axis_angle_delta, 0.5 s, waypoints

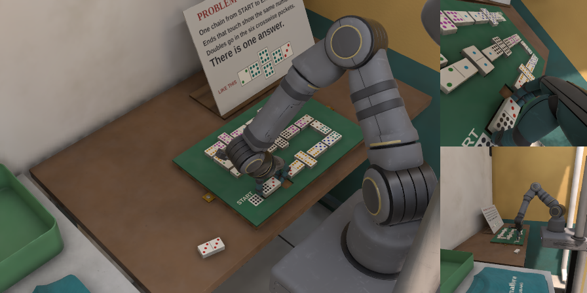R 371 -44 35, 0 0 -100, -1 -100 0, 49, tips 13 8 104, 18 70 105, 3 71 105. Base. Camera -162 646 1017, 51 -50 -70, -70 -71 0

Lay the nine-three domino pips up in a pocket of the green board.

position: 0.0 0.1 -0.5; rotation: -0.08 -0.03 1.00 0.5; gripper: 3.5; thumb: 0.1 0.6 0.0; index: 0.0 -0.4 0.0; middle: 0.0 -0.2 0.0
base: 0.0 0.0 0.0
